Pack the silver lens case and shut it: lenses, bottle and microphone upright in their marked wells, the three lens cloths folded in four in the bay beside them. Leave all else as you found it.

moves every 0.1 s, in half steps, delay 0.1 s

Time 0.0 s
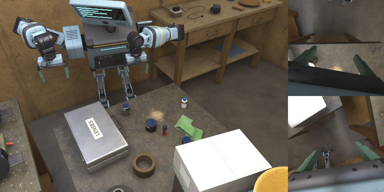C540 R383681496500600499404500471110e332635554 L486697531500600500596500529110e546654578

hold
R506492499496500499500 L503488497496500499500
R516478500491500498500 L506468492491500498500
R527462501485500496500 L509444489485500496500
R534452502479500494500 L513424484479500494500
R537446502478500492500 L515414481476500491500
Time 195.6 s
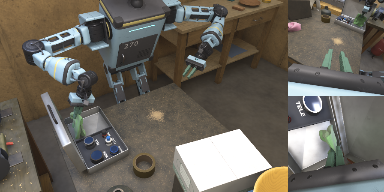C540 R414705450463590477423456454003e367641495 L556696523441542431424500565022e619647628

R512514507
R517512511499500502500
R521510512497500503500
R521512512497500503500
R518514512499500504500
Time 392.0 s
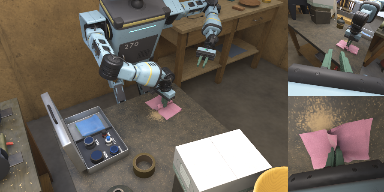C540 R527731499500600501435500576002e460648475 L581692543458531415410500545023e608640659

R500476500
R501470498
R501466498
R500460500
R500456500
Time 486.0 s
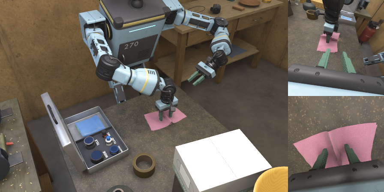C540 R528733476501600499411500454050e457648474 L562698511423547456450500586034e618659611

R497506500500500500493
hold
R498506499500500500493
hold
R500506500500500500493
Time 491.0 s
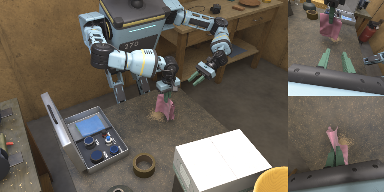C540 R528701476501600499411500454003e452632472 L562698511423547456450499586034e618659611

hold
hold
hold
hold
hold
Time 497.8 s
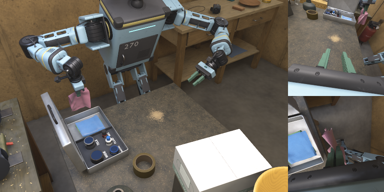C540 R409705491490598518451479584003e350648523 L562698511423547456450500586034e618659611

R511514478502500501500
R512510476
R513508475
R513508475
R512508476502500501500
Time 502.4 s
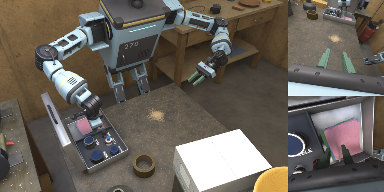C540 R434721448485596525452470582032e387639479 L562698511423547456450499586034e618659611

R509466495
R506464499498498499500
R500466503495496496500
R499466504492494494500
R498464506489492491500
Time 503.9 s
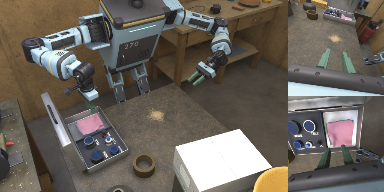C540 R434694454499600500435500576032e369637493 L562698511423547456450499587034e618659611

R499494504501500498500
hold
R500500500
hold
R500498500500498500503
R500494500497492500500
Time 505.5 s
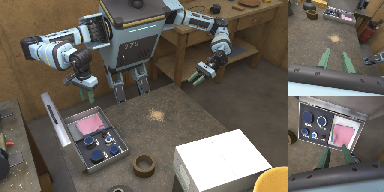C540 R433678452500600492412504547035e367635495 L562698511423547456450500586034e618659611

R495466491494470501500e498490506
R493466489494468501500
R492466488494468501500
R492466488494468501500
R490464487493468502500
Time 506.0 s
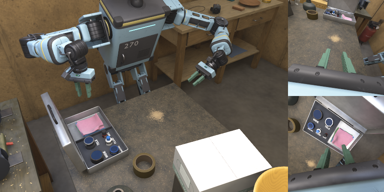C540 R431669449502599487402505518035e367633496 L562698511423547456450499587034e618659611

R489466486493468502500
R489468486494468501500
R487470484494470501500
R485472483494472501500
R484474482494472501500
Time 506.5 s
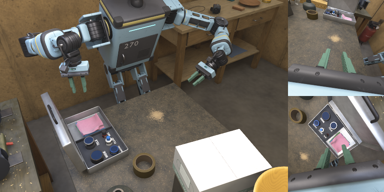C540 R428660445506598482401504488035e366632497 L562698511423547456450499587034e618659611

R482478480494472501500
R481480479494474501500
R479482478494476501500
R479484478494478501500
R481486479496480502500
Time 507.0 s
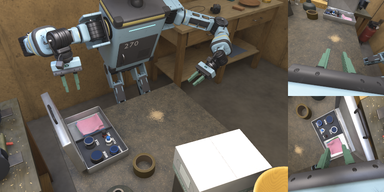C540 R423654440510597479407502463035e365633498 L562698511423547456450500586034e618659611

R485490483496482502500
R490494487497484500500
R494498492
hold
hold
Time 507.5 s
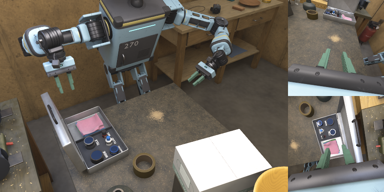C540 R419651436513597478414500449035e365633498 L562698511423547456450500586034e618659611

hold
R493500496
R485500490
R478500482
R472500477
R469502475
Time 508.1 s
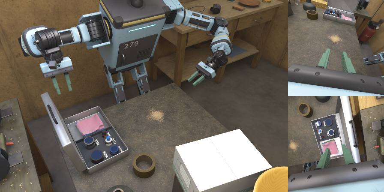C540 R416651434513597478414500449035e365633498 L562698511423547456450500586034e618659611

R467502471
R468504469
R470508470
R475514474497500500500
R481520476
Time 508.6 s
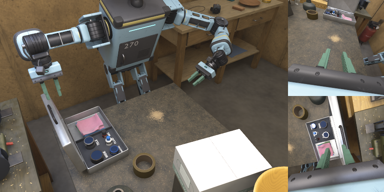C540 R407652426513597478414500449035e365633498 L562698511423547456450500586034e618659611

R484520482
R489514486
R495508493
hold
hold
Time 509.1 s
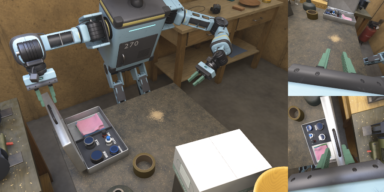C540 R404657422513596477414500449035e365634498 L562698511423547456450499586034e618659611

hold
R498502499500500500493
R500506497
R500510497
R500512497503500500500
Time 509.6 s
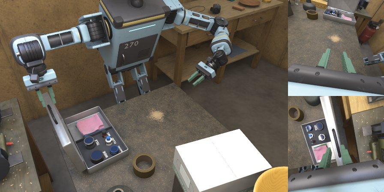C540 R404658421513596477414499449028e365634498 L562698511423547456450500586034e618659611

R500510497
R500510497
R498512496
R498512496
R500510497
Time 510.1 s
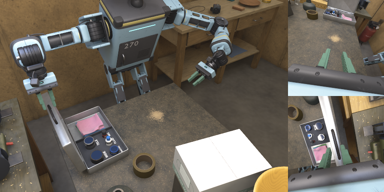C540 R403660420513597478414500449028e365634497 L562698511423547456450500586034e618659611

R500510497
R500512497
R501512498
R501510498
R503510497
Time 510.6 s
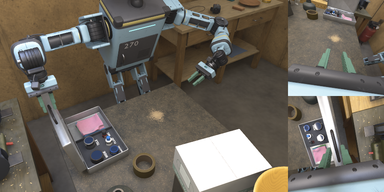C540 R403663420513597478414500449028e365635498 L562698511423547456450500586034e618659611

R501512496
R501512498
R501510498
R501510498
R503510497
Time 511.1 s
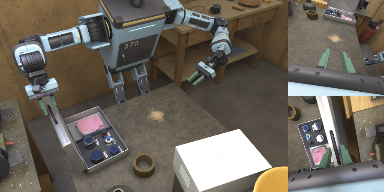C540 R404666419513597478414500449028e365635498 L562698511423547456450500586034e618659611

R501508498
hold
R500502500
hold
hold
R500500500500500500497
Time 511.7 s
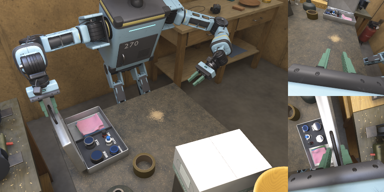C540 R404668419513597478414500449028e365635497 L562698511423547456450500586034e618659611

hold
R500498500500498500497
hold
R500500500500500500497
hold
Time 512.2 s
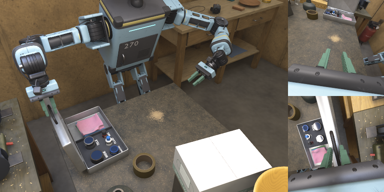C540 R404668419513597478414500449019e365635497 L562698511423547456450500586034e618659611

R500500500500500500497
hold
R500500500500500500497
hold
R500500500500500500497
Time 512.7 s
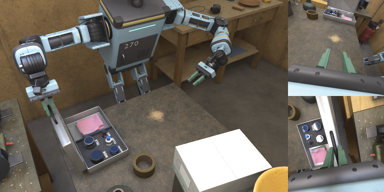C540 R404668419513597478414500449013e365635497 L562698511423547456450500586034e618659611

hold
R500500500500500500497
hold
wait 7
R503500503498502499500
R507498504
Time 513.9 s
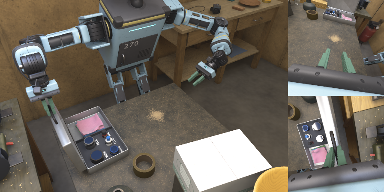C540 R404668419513597478414500449009e365635497 L562698511423547456450500586034e618659611

R512498507
R518496510
R524496515500504500500
R530496517
R536496519
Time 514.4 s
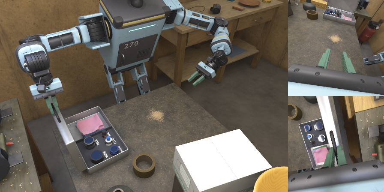C540 R408667421513597478414500449010e365635498 L562698511423547456450500587034e618659611

R539496522
R545498524498502499500
R547502525
R549504525
R549506525
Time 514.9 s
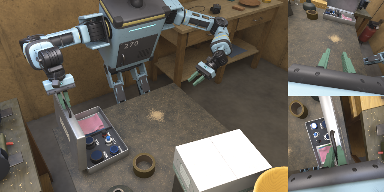C540 R418667428512597478414499449010e365635497 L562698511423547456450500587034e618659611

R548510524e502494494
R548512524e504494493
R549516522e506496492
R549518522e508498491
R546520519e508498491
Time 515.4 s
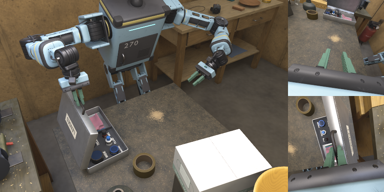C540 R431670435512597478414499449010e367634495 L562698511423547456450499586034e617658611

R543522520e509498489
R540524517e509500489
R537522515e510498488
R534522512e510498490
R529520508
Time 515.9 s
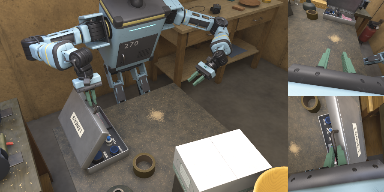C540 R442676442512597478414499449010e370634492 L562698511423547456450499587034e618659611

R523516506
R516512503
R510506500
hold
hold
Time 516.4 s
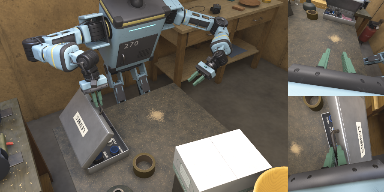C540 R447680444512597478414499449010e372634491 L562698511423547456450500586034e618659611

hold
R505504497498502496500
R510508500
R516516505
R522524508
R525530510
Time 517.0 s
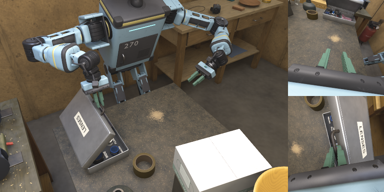C540 R449682445513597478414500449010e372634490 L562698511423547456450500586034e618659611

R525532510
R527538511
R530542511
R528544510
R526546509e513502487
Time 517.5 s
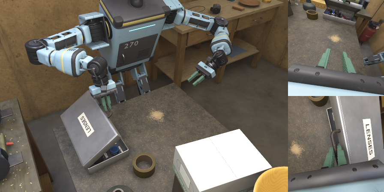C540 R456691450513597478414500449010e376635487 L562698511423547456450500586034e618659611

R524548509
R521548506
R519546505
R515542504
R512536502
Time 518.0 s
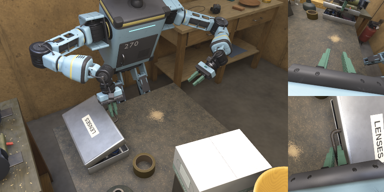C540 R462704453513597478414500449010e381638483 L562698511423547456450500586034e618659611

R510532500
R507524498
R505520497
R505514497
R504508495
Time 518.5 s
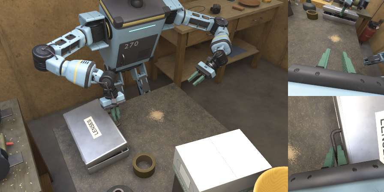C540 R464712454513597478414500449010e384640481 L562698511423547456450500586034e618659611

R503504497
hold
hold
hold
R501500496
R503504497
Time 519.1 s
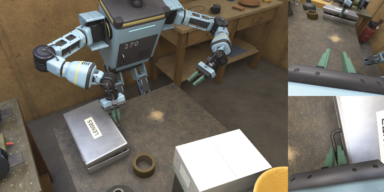C540 R464714454513597478414500449009e384641481 L562698511423547456450500586034e618659611

R503508497
R503510497
R503508497
R503508497
R503508497
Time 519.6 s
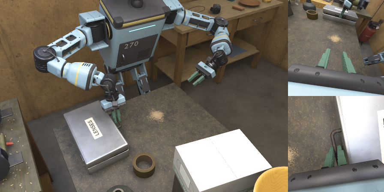C540 R464716454513597478414500449010e385641481 L562698511423547456450500587034e618659611

R503508497
R503506497
R501504496
R501504496
R501504496
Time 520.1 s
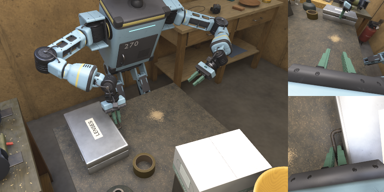C540 R464718454513597478414500449009e385642480 L562698511423547456450500586034e618659611

R501504496
R503504497
R503506497
R501500498500500500500
R501500498500502500500
R501500498498502499500
hold
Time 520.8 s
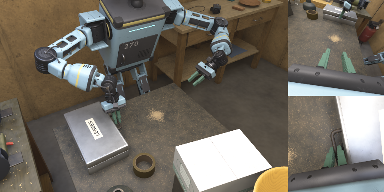C540 R464718454513597478414500449009e385642480 L562698511423547456450499586034e618659611

hold
hold
R503500497498502499510
hold
hold
R498502499500502500500
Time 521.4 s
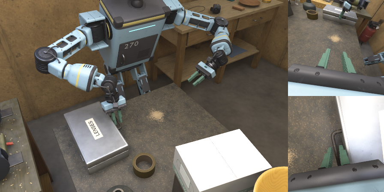C540 R465718454514596477414500449019e385642480 L562698511423547456450500586034e618659611

hold
hold
hold
R499496504
R498490506502498501500
R498484506
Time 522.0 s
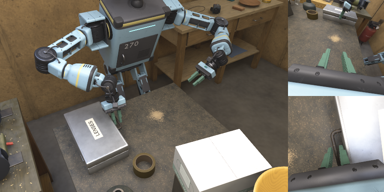C540 R464718454514596477413500450019e385643480 L562698511423547456450499586034e618659611

R496480505
R496474505
R496468507
R495464509
R494462508
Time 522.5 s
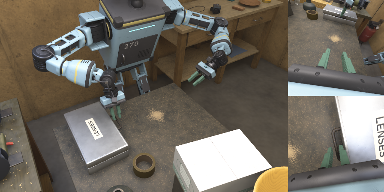C540 R463710456513596477414500449019e382640482 L562698511423547456450500586034e618659611

R496474505
hold
hold
hold
R500490503500500500540
R501476508500500500540
